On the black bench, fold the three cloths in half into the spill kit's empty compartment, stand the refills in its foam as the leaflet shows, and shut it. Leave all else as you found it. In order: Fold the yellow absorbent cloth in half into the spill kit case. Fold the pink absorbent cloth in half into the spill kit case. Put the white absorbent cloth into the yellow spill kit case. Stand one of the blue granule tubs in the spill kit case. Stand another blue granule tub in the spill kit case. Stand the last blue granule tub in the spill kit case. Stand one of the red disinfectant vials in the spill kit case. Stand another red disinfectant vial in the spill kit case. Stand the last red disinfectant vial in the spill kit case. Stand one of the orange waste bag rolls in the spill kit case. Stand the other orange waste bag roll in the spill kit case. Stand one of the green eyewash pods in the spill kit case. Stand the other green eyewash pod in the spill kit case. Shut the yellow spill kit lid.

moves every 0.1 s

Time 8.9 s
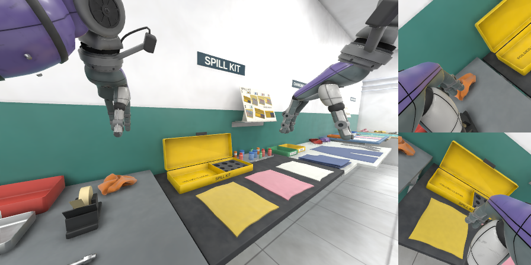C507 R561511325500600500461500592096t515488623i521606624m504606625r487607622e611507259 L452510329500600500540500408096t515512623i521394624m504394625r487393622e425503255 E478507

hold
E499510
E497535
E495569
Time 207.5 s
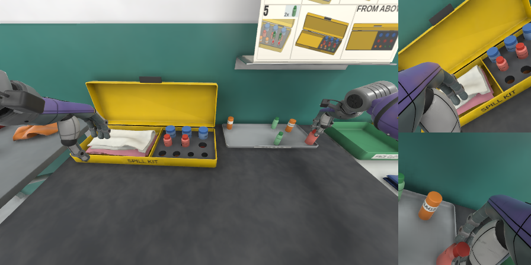C538 R623588362501600501542499591019t515527625i524560626m506562626r490540566e613538264 L435558307500600500500500400060t515491624i521416625m504416625r487415621e376530239 E500538

Rt501511497i499495498m500496498
Rt501512497i499493498m500494498r500500497
Rr500500497
Rr500500497
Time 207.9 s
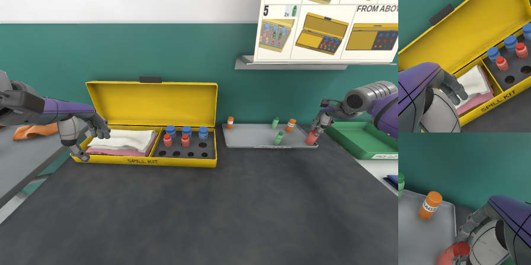C538 R623588362501600501542499591017t515528624i524559626m506562625r490540562e613538264 L435558307500600500500500400060t515491624i521416625m504416625r487415621e376530239 E500538

Rr500500497
hold
Rr500501497
hold
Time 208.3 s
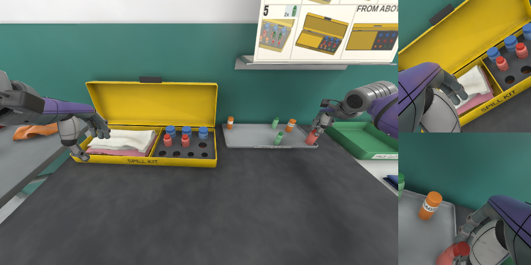C538 R623588362501600501542499591017t515528624i524559626m506562625r490540558e613538264 L435558307500600500500500400060t515491624i521416625m504416625r487415621e376530239 E500538

R500500500
R500495500t502511498r500501499
R500490500
R500486500
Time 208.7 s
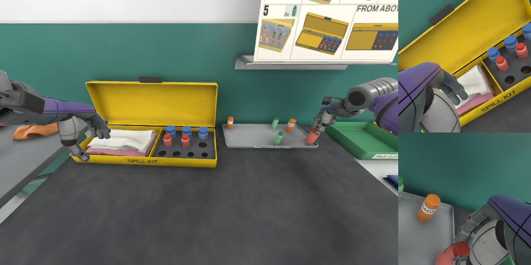C538 R623585362501600501542499591017t515528625i525559626m506561625r490542556e613538264 L435558307500600500500500400060t515491624i521416625m504416625r487415621e376530239 E500538

R499487498t502511497r499502499
R494488492500498500500
R489490487500497500500
R486490484500497500500
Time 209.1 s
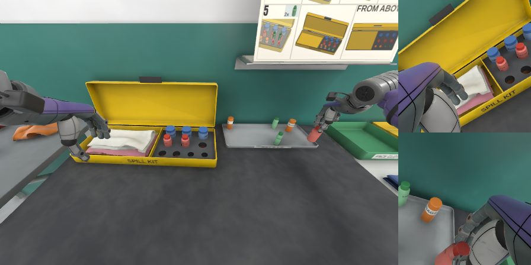C538 R620580358501600501540499592017t515528624i525559626m506561625r489544555e615536261 L435558307500600500500500400060t515491624i521416625m504416625r487415621e376530239 E500538

R485491484500497500500
R485491484500497500500
R483491484500497500500
R472493488499496501500
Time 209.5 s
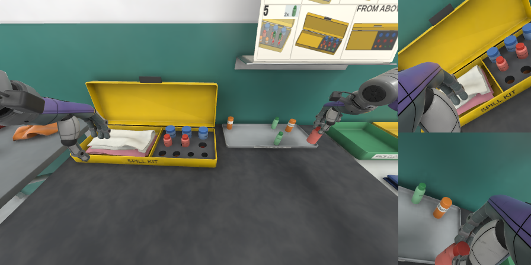C538 R612576351501600502536498593017t515528624i525559626m506561625r489544555e618535254 L435558307500600500500500400060t515491624i521416625m504416625r487415621e376530239 E500538

R459496492499494501500e500496501
R452497495500493500500e498494505
R450497495500493500500e497498506
R451496494499494500500e495499510
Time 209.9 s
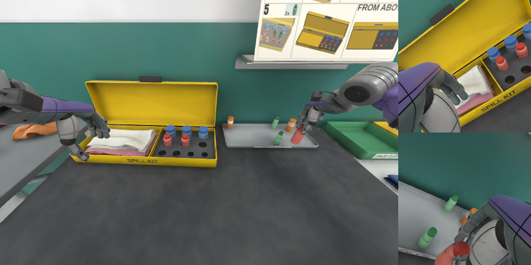C538 R592574348501600502526498596017t515528624i525559626m506561625r489544555e618533255 L435557307500600500500500400060t515491624i521416625m504416625r487415621e376530239 E500538

R456498494499495500500e495498510
R471498497500496501500
hold
hold
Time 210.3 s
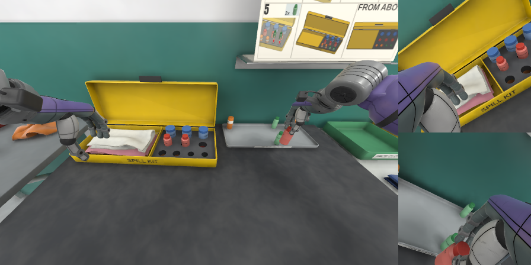C538 R582574347500600501522499598017t515528624i525559626m506561625r489544555e616533258 L435557307500600500500500400060t515491624i521416625m504416625r487415621e376530239 E500538

hold
R479500500500497499500
R458500500500493499500
R449499500500492499500
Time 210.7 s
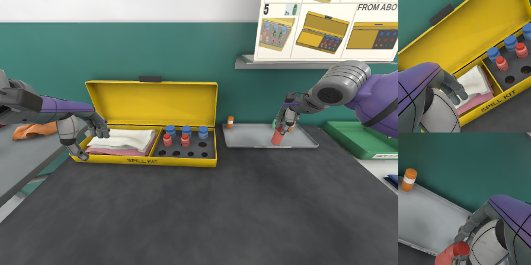C538 R573574347501600501517498598017t515528624i525559626m506561625r489544555e614533262 L435557307500600500500500400060t515491624i521416625m504416625r487415621e376530239 E500538

R449499500501492499500
R450500500501492499500
R449500500500491499500
R449499500500492499500e478495525
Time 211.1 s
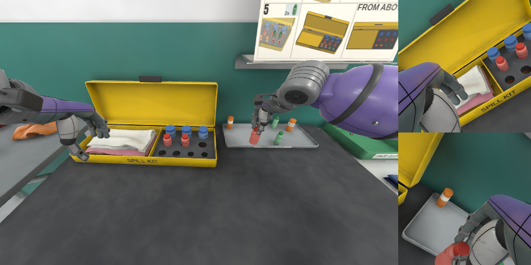C538 R549573347503600502504498600017t515528624i525559626m506561625r489544555e607533272 L435557307500600500500500400060t515491624i521416625m504416625r487415621e376530239 E500538

R449499500501492499500
R449499500501492500500
R450500500500492500500
R450499501501492499500
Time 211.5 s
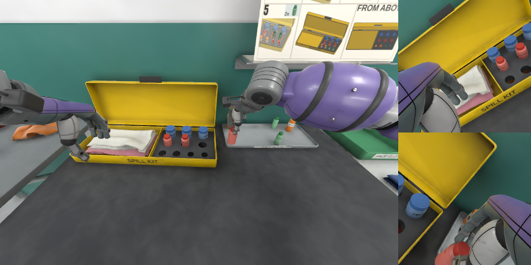C538 R527573347503600503492497600017t515528624i525559626m506561625r489544555e596532282 L435557307500600500500500400060t515491624i521416625m504416625r487415621e376530239 E500538

R450500501501492499500
R456502503500493500500
R464504506500495500500
R468504508501496500500
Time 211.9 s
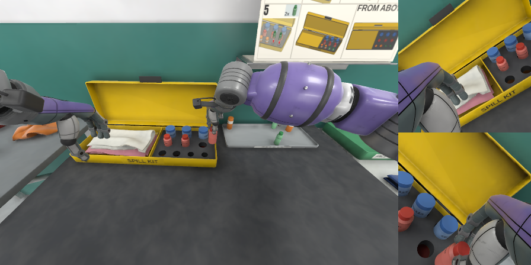C538 R511574348504600504484497599017t515528624i525559626m506561625r489544555e582532290 L435557307500600500500500400060t515491624i521416625m504416625r487415621e376530239 E500538

R470505508501497500500
R479508506500498500500
R491510503
R498511502m500496498
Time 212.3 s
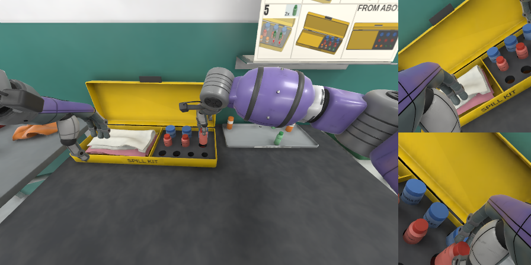C538 R502578350504600504480497598017t515528624i525559626m506561625r489544555e575533294 L435557307500600500500500400060t515491624i521416625m504416625r487415621e376530239 E500538

R499511502
R499507501
hold
hold
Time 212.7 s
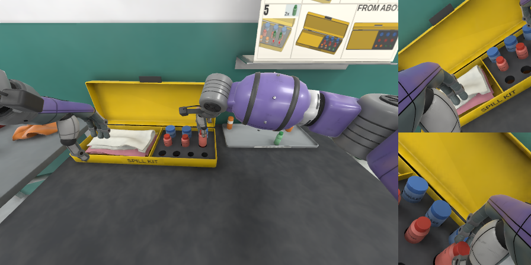C538 R502580351504600505480496598017t515528624i525559626m506561625r489544555e574535294 L435557307500600500500500400060t515491624i521416625m504416625r487415621e376530239 E500538

R501501500500500501500
R501503500
R500503500500500501500
R500503500
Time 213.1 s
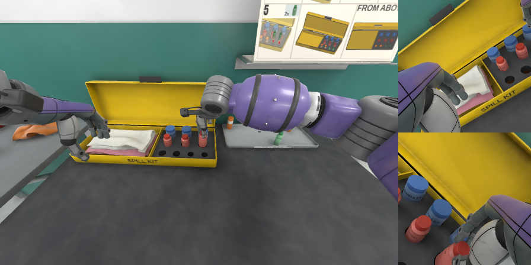C538 R502582351503600505480496598017t515528624i525559626m506561625r489544555e575536294 L435557307500600500500500400060t515491624i521416625m504416625r487415621e376530239 E500538

R500503500
R500504500
R500505500
R500506500
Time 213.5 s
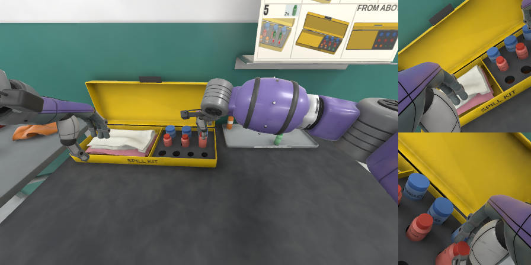C538 R502583351503600505480496598017t515528624i525559626m506561625r489544555e575537294 L435557307500600500500500400060t515491624i521416625m504416625r487415621e376530239 E500538

R500507500
R500507500
R500507499
R500506499
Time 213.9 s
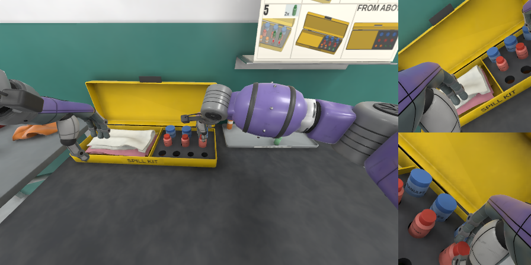C538 R502587351503600505481496598017t515528624i525559626m506561625r489544555e575538293 L435557307500600500500500400060t515491624i521416625m504416625r487415621e376530239 E500538

R500504500
hold
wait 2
Rt501506499i499496499m500498500
R500500499t500499500i500499500m500499500
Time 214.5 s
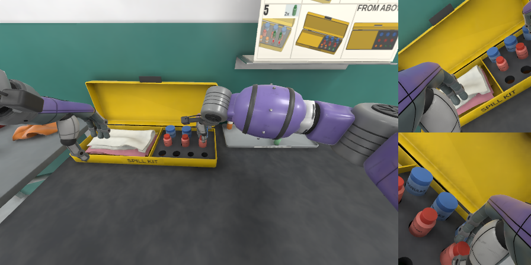C538 R502587351503600505480496598017t515528624i525559626m506561625r489544555e575539293 L435557307500600500500500400060t515491624i521416625m504416625r487415621e376530239 E500538

Ri500501500m500501500
Rt500499500i500502500m500502500
Rt500498500i500502500m500503500
Rt500497500i500503500m500503500
